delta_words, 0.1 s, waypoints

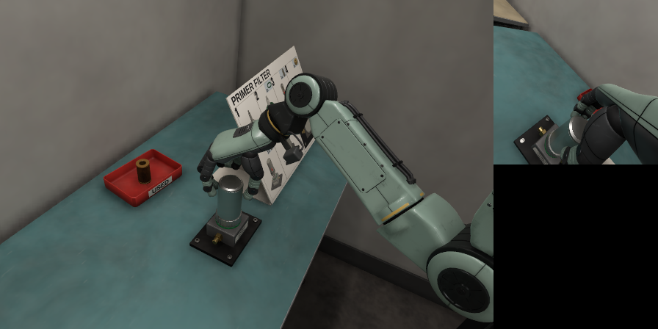R 8 492 523, 1 100 0, -98 1 20, 54, tips 19 19 148, 31 93 150, 8 93 150, -13 49 80. Camera 636, 5 63 78, 100 -9 0

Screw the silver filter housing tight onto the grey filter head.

R down 1 tipnear 1 ccw 38 open 1t500500500i500500500m500501500r500500500
